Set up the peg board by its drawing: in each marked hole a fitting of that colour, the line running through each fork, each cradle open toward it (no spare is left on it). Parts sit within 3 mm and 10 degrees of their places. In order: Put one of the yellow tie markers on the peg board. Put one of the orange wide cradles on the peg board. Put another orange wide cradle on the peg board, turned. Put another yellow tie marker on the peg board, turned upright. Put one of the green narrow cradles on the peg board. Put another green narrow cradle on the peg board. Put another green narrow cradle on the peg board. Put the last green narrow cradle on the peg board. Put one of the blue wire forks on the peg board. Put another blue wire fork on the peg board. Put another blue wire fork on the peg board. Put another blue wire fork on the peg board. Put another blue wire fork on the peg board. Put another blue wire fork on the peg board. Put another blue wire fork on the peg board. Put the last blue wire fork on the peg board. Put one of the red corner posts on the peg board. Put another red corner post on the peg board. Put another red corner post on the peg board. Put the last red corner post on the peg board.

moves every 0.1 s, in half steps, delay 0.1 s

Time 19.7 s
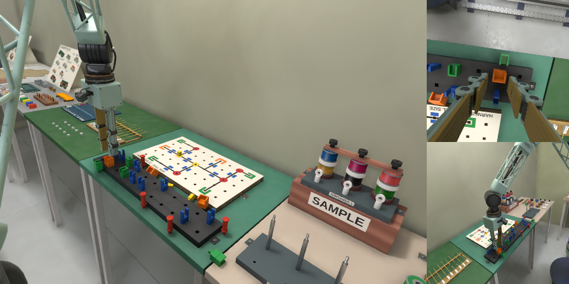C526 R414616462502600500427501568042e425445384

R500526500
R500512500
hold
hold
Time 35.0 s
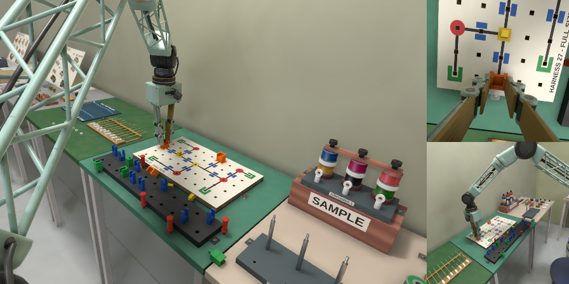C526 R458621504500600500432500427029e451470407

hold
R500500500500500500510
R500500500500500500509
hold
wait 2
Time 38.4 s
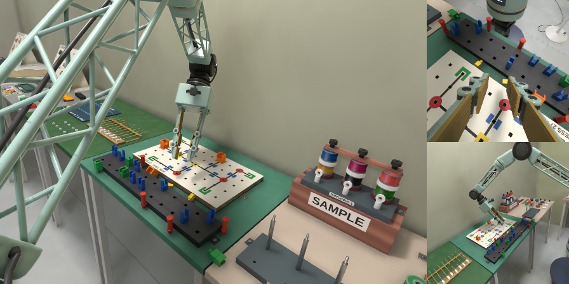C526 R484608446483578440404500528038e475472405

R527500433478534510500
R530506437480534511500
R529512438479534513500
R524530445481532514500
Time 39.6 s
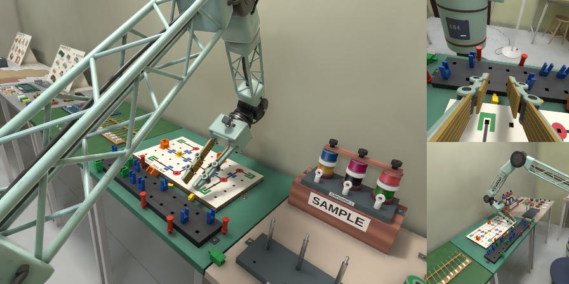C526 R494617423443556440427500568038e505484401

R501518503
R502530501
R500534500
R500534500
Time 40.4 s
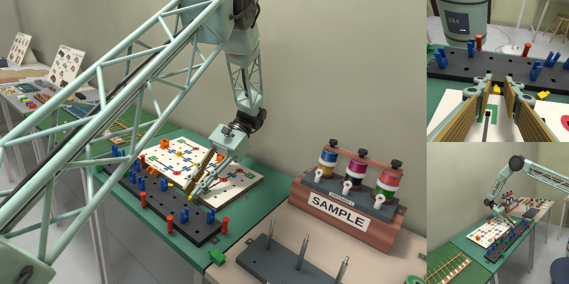C526 R494627423443556439427500568025e507491405

hold
hold
R500500500500500500475
hold
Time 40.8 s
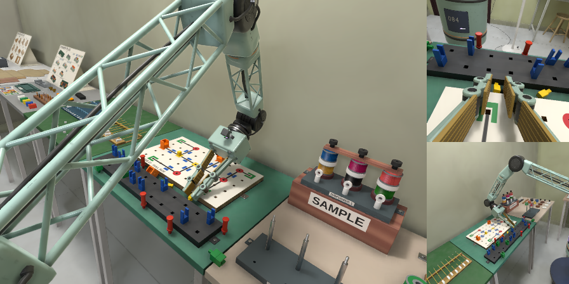C526 R494628423443556440427500568025e507492405

hold
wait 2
R500500500
hold
hold
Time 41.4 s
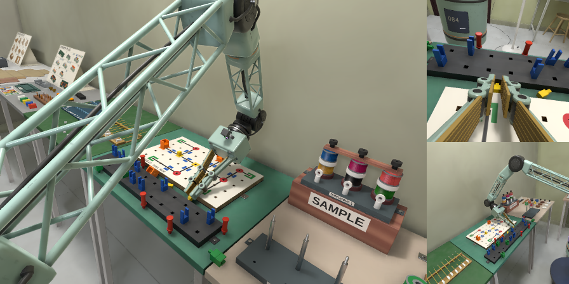C526 R494628423443556440427500568013e507492405

R500496500
R500488500
R500476500
R500462500
R500436500
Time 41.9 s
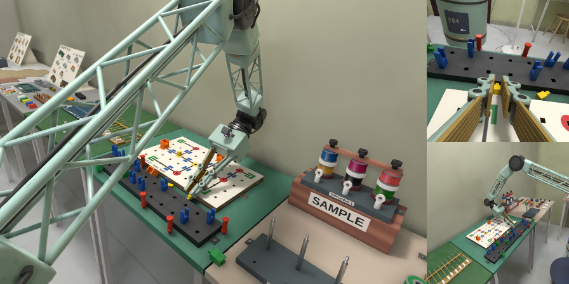C526 R494624423443556440427500569013e506488403

R500416500
R499418502501498498500
R499440506503498497500
R498468519508500491500
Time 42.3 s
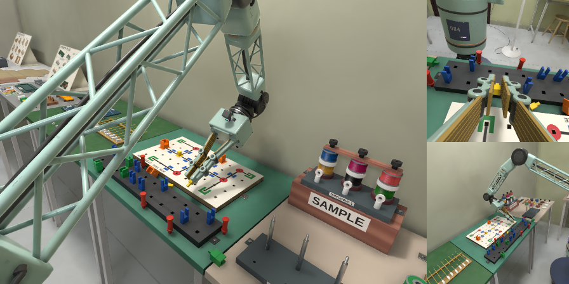C526 R494609424445558441427500568013e502476397

R497490532518500484500
R496498544525500478500
R495500552529500473500
R495500557532500470500
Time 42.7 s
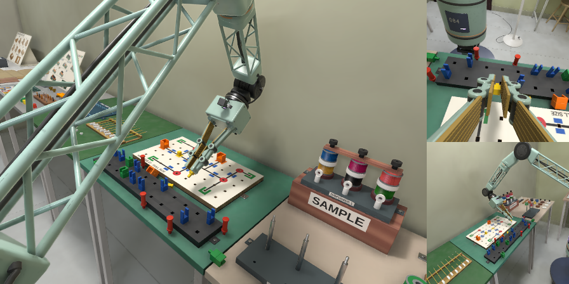C526 R494606431452571448427500568013e495467393

R495500557532500470500
R495500557532500470500
R494500559532502470500
R495498557532500472500
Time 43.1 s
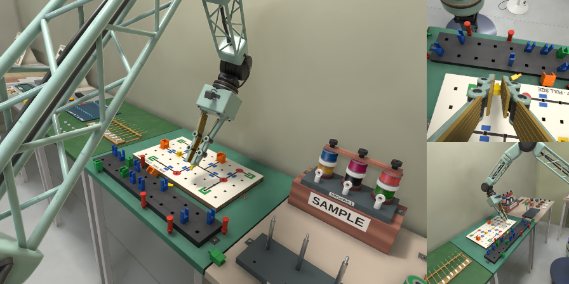C526 R493607441466586462427501568013e487458389

R497498558533500473500
R497500558533500473500
R495500557532500470500
R495500557532500470500
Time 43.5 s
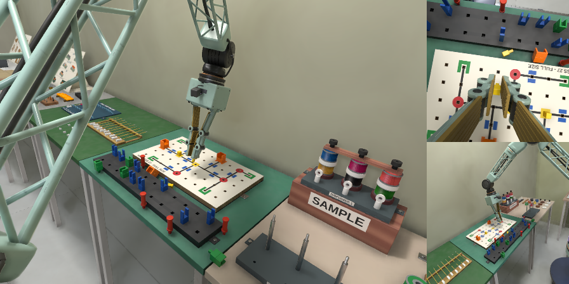C526 R492607453483597482427500568013e477449383

R495498557532500470500
R496498549532500472500
R496500540528500475500
R496512524518500484500
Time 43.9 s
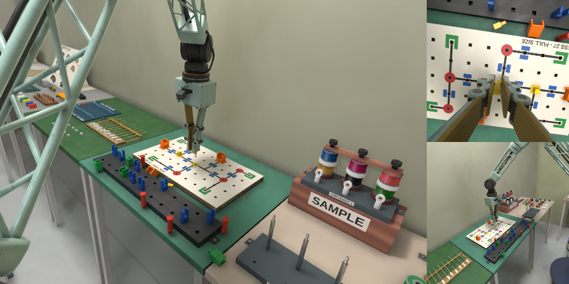C526 R491607466505600505427500568013e465441378

R497530512510500491500
R501550503
R501560498
R500552500
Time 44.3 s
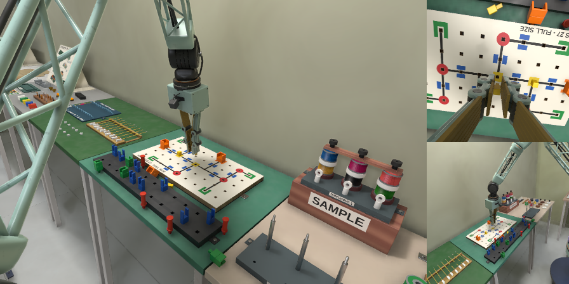C526 R491612468511599511427500568013e464442380

R500534500
R499514497
hold
R500500500
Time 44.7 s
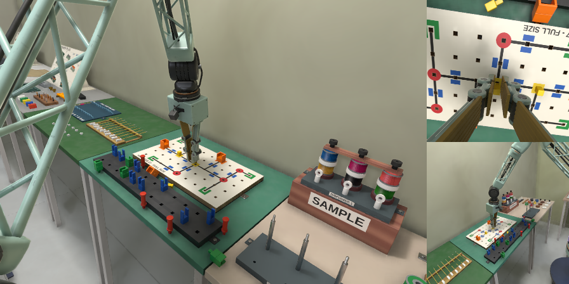C526 R491621468511599512427500568013e465446384

hold
R500502500
R500504500500502500500
R500508500497504501500
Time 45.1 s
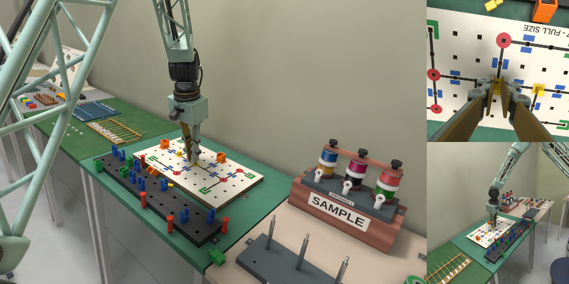C526 R491621468511599512427500568013e465446384

R500510500497504501500
R500510500
R499508502
R500510500
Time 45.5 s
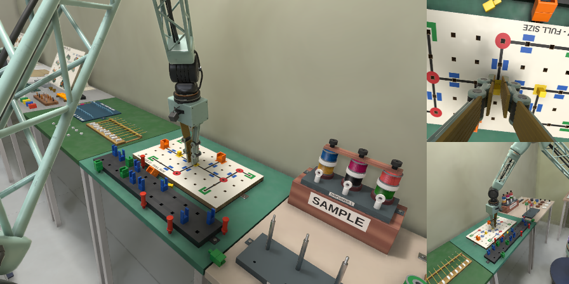C526 R491622468510599510428500570013e466448385

R500512500
R500512500
R500514500
R500516500
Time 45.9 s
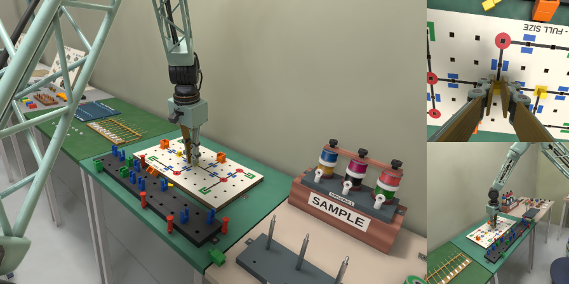C526 R491624468511599511428500570013e466449386

R500516500
R500514500
R500508500
R500502500
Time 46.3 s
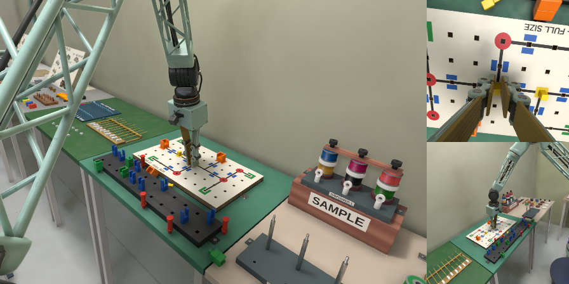C526 R491625468511599511428500570013e466449387

R500500500
hold
hold
R500500500501500498510
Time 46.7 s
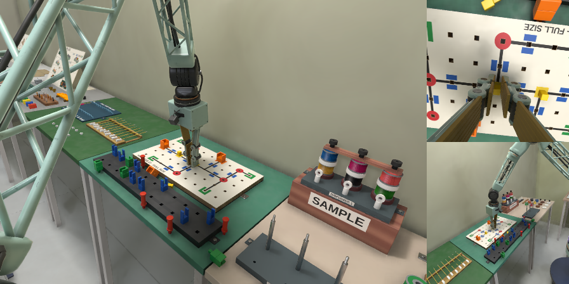C526 R491625468510599510428500570013e466449387

hold
hold
hold
hold
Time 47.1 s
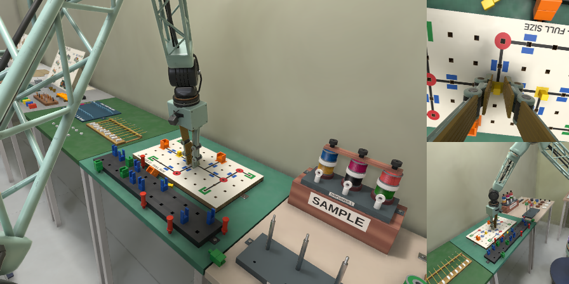C526 R491625468511599511428501570023e466449387

hold
R500484500499500502515
R500466500
R500438500500500500500
R501424498500500500500
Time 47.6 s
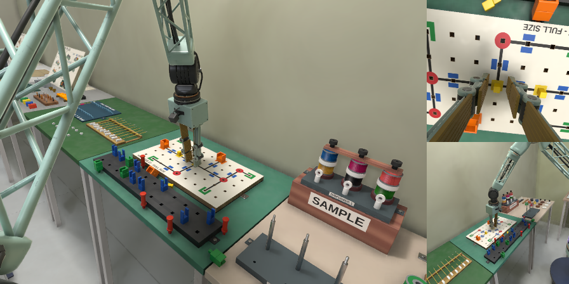C526 R491622468510599510428500570038e466448385

R501432487497506503500
R506458476493514506500
R510486456491522511500
R516496437487528516500
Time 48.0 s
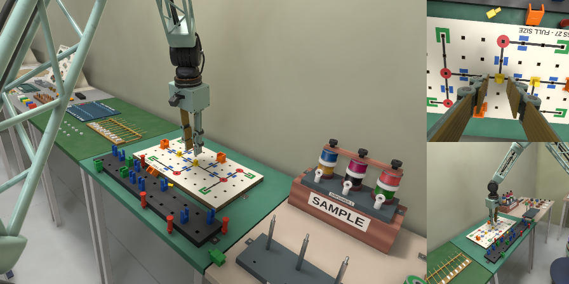C526 R491609466509599508431500573038e465441378

R520500424486532518500
R518502423488532519500
R518500418489532519500
R520502419489532521500
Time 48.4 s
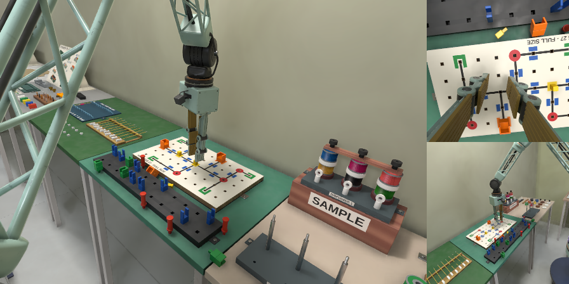C526 R495608449497600500451499587038e473438371

R520502419489532521500
R519500421489532521500
R517500420490532522500
R519502421493532521500
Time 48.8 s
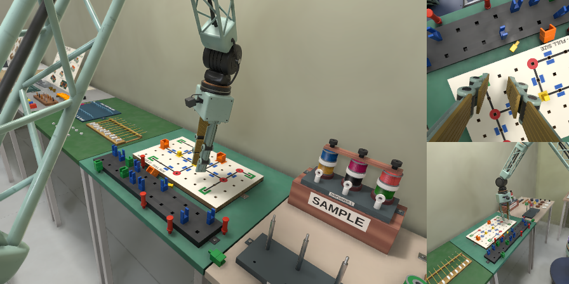C526 R498608435484599496470499595038e481436366

R520502419495532522500
R520500419495532522500
R520500419497530523500
R519500421498530521500
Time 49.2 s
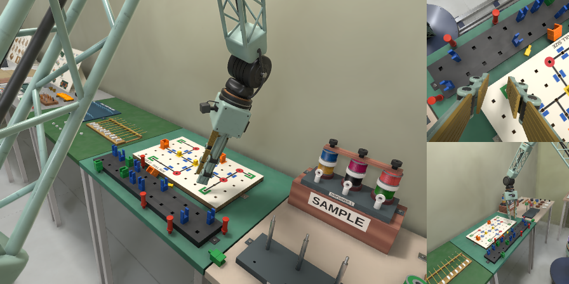C526 R502608418469595500494498600038e491434357

R519500421499530522500
R519500421499530522500
R519500421501530522500
R518500423502530520500
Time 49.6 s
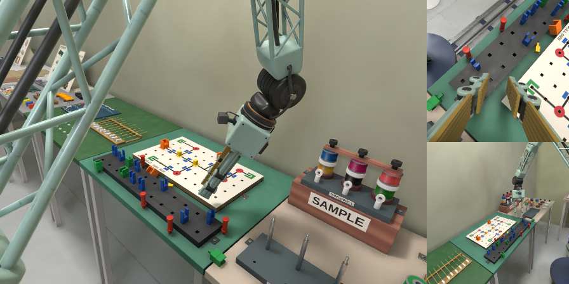C526 R506608401455589510517498599038e503433347

R519500421505530519500
R519500421505530519500
R519500421505530519500
R518502423507530520500
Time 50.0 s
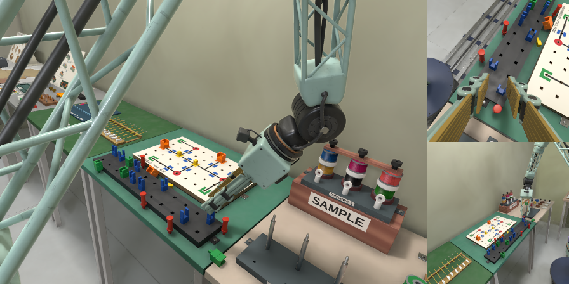C526 R510608385447581525539497592038e516433333

R517504425507530518500
R519512425508528517500
R515526435509526515500
R513540445509526515500
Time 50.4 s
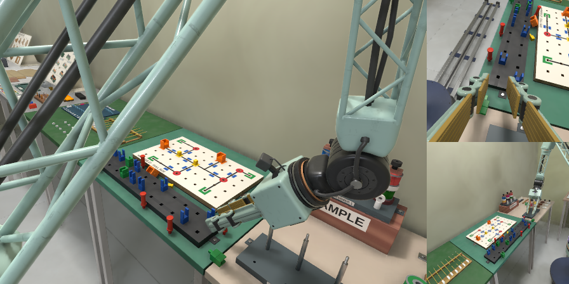C526 R514609369444571543560498580038e530436318

R509540465504518511500
R505530483500508504500
R499516497
hold
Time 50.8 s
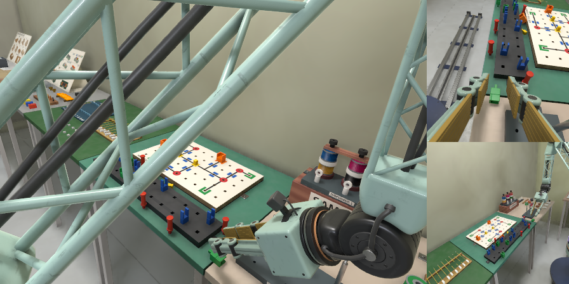C526 R516616361446563555571498571038e546446309

hold
hold
R500508500
R500520500500502500500
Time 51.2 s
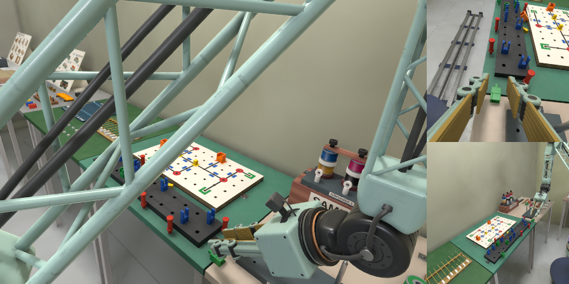C526 R516617361446564554570499571038e546445310

R502532501
R500536500500502500500
R500536500
R500534500
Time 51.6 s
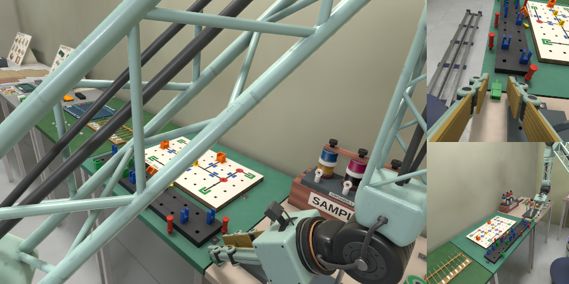C526 R516623361446564555571499570038e551451311

R502528501
R500520500
hold
R500502500
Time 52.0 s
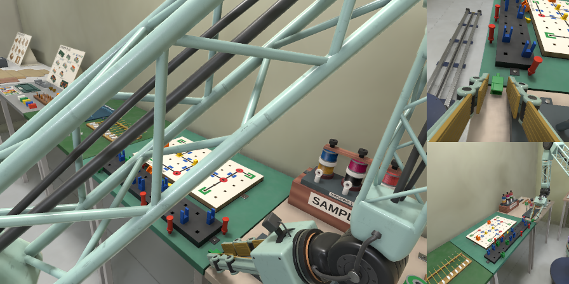C526 R516629361446564555571499570038e556456313

hold
hold
R500500500500500500462
hold
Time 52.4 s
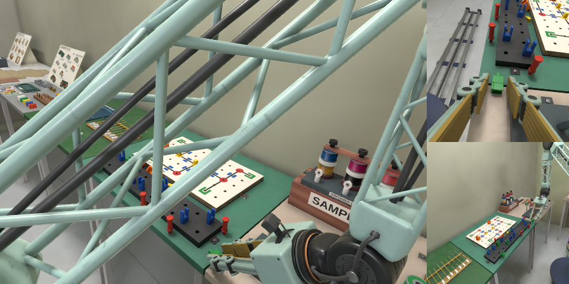C526 R516629361447564555571499570038e556456313

hold
hold
hold
hold
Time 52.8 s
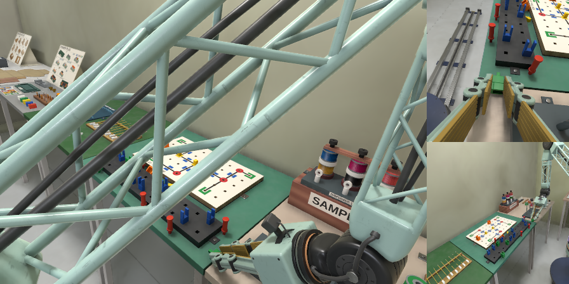C526 R516629361447564555571499570023e556456313

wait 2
R500486500
R500466500
R498434499
R500410500
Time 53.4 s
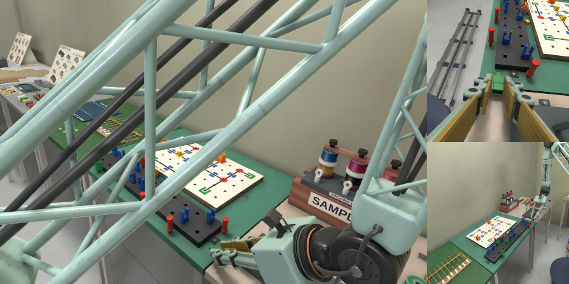C526 R516624361447565555571499570023e554453312

R499406502498500499500
R499422508497500497500
R494452524491498492500
R493478536483498484500
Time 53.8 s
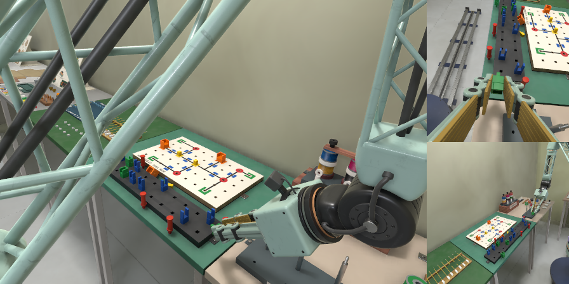C526 R516607362449568553571499570023e534436308

R489494550479498478500
R488498554478500475500
R487500555478502475500
R488500554478502475500
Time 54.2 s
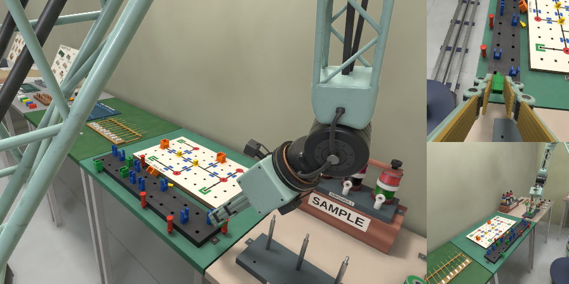C526 R513605372459582540570500571023e515426316

R489500552480500476500
R489498552480500476500
R489498552479500478500
R489498550481500479500
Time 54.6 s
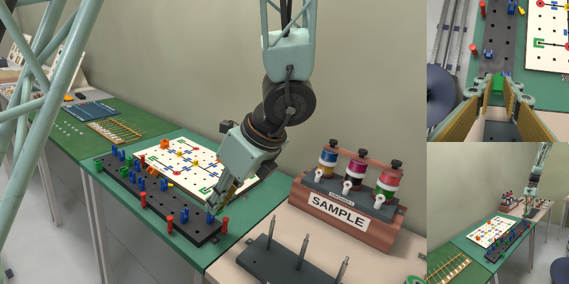C526 R510605384476594523570500571023e493420327

R490500548483500479500
R489500545485500480500
R490500544485500480500
R488500543484500482500
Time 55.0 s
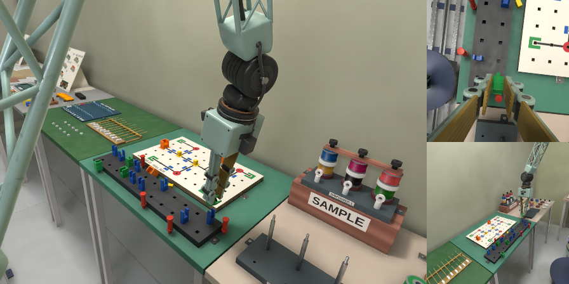C526 R509605393488599512570500572023e485420333

R490500544484500482500
R488500547483500479500
R489500552481500479500
R489500556478500475500
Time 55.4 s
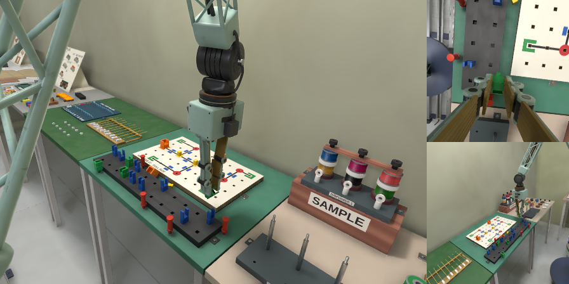C526 R506605402502600499569499572023e477422343

R489502561475500472500
R485500565473500471500
R485500565474498469500
R485500565474498469500
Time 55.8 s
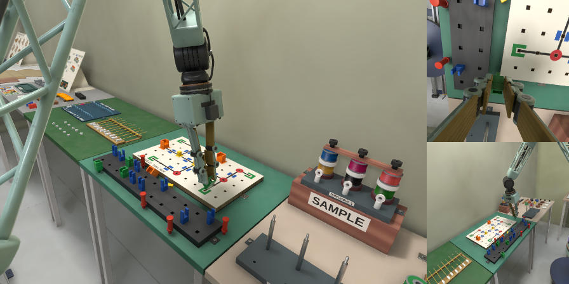C526 R503605415520596480569500572023e468429360

R485502565474498469500
R486504564473500471500
R488502554475500472500
R491506542478498475500
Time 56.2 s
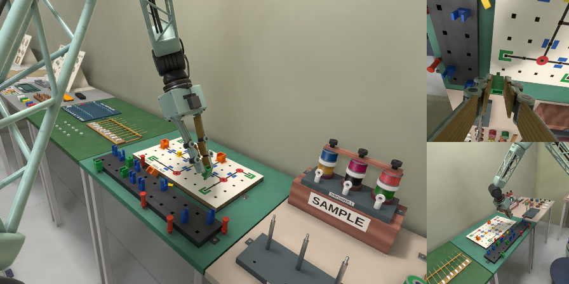C526 R500605429539585463569500572023e458442381

R495518522486498483500
R499536508
R501554498
R499560497
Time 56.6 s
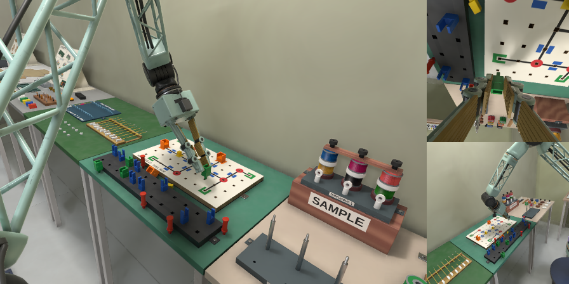C526 R500611433547576456568499573023e453456395

R498550499
R498530499
R500512500
hold
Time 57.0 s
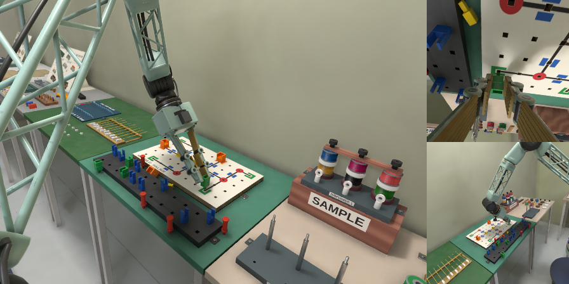C526 R499619433547576456568499573023e453460399

R501500498500500500500
hold
R500502500
R500506500
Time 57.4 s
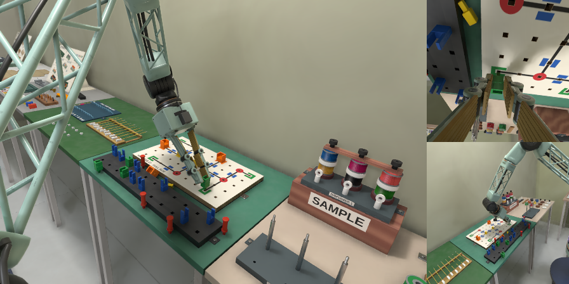C526 R500619433547577457568499573023e453460399

R501510498
R501512498
R501512498
R500512500
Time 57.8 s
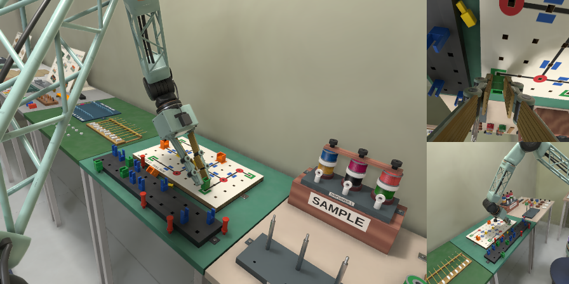C526 R500621433548576457568499573023e453461400

R500514500
R500514500
R501514498
R501516498
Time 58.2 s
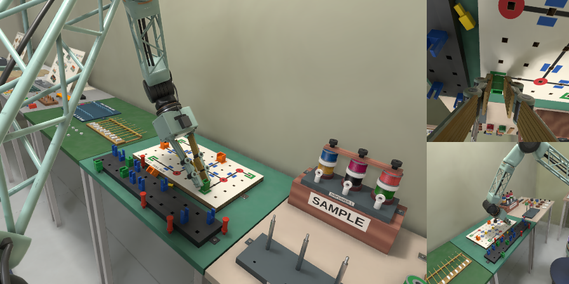C526 R500623433548576456568499573023e453462401

R501514498
R501506498
R501500498
hold
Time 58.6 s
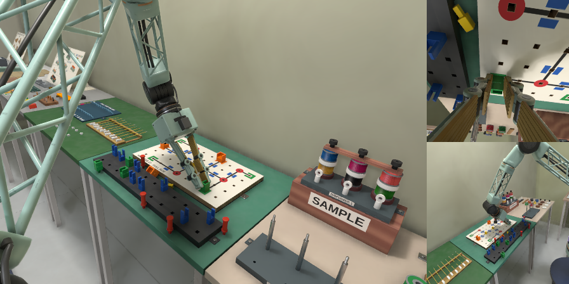C526 R500624433548576456568499573023e453463401

hold
R500500500499500502512
hold
hold
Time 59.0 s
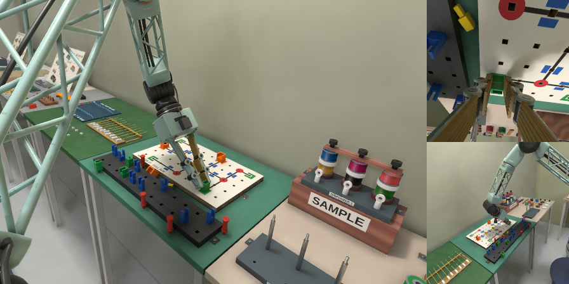C526 R500624433547577457568499573025e453462401

hold
hold
hold
R500484500
R498468499
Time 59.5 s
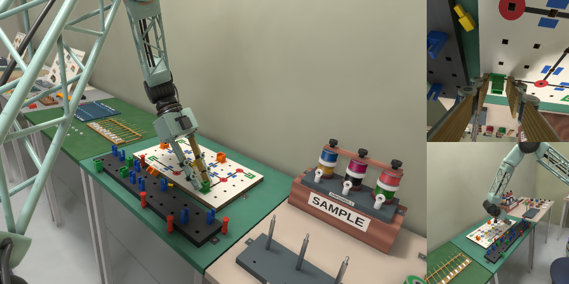C526 R500623433547577457568500573035e453462401

R496448500
R488442502503500503500
R467454505507502509500
R440476509513502514500
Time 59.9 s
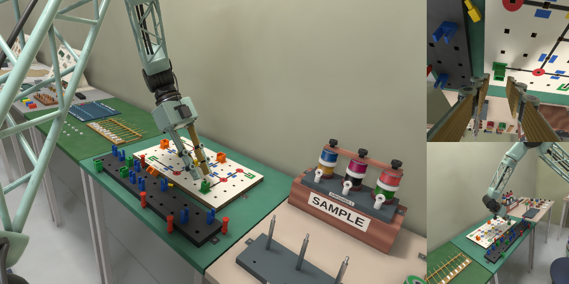C526 R497612433545580459568500573035e452454393

R415496516518500519500
R401498516519500521500
R394500518520500524500
R394502519519500526500
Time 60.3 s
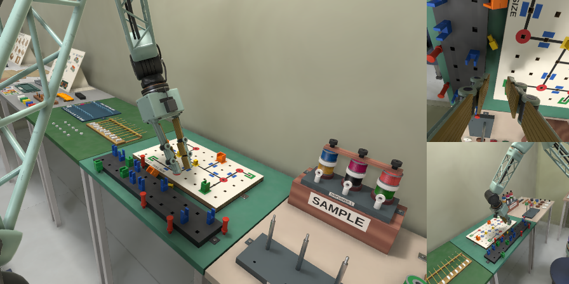C526 R480611436536588469568499574035e447447388

R393500517519502526500
R394502519521502527500
R393500517521502527500
R394500518521500527500
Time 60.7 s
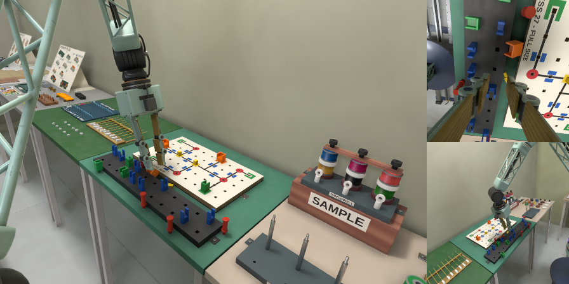C526 R455611440520597484568498573035e439439378

R396500518520500528500
R403500517521500527500
R427500512516502522500
R453502508512502518500
